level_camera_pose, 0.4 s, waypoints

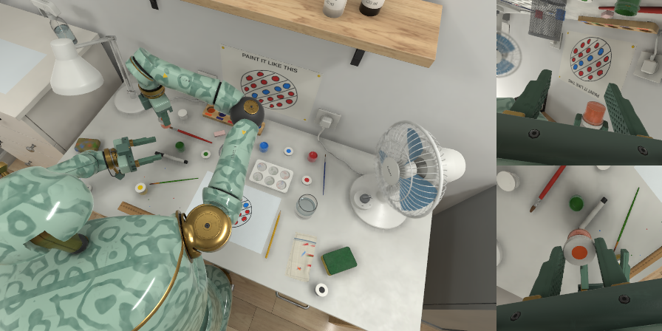R -266 730 549, -3 100 -1, 54 0 -84, 37. L -309 817 483, 90 18 39, -39 0 92, 64. Base. Camera 1700, 1 89 46, 100 -1 0
R434682387497600499554500416037 L423704371590518539461500592064 B500500500

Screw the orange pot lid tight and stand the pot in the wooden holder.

R441680398498600497594501466027
